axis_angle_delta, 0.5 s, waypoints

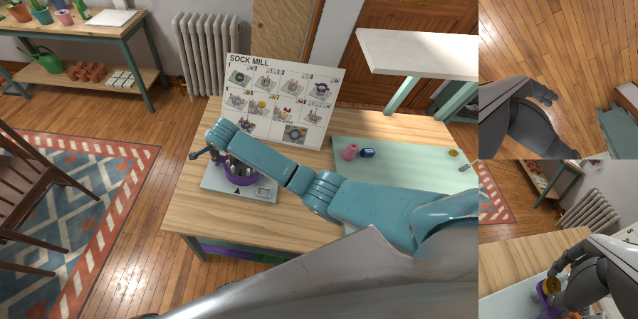R 554 -102 857, -1 1 -100, 100 -6 -1, 8, tips 5 30 124, 24 61 126, 6 45 69. L -259 381 640, -95 20 -25, -27 -9 96, 96, tips 15 12 123, 21 -106 124, 4 -106 125. Base. Head -21 54. Camera 113 -26 1427, 55 -21 -81, -36 -93 0

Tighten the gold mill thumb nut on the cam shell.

right position: 0.0 0.0 0.0; rotation: -0.57 0.58 -0.58 0.1; gripper: 0.0; thumb: 1.1 -0.3 0.0; index: -0.8 0.4 0.0; middle: 0.0 0.0 -0.1
base: 0.0 0.0 0.0
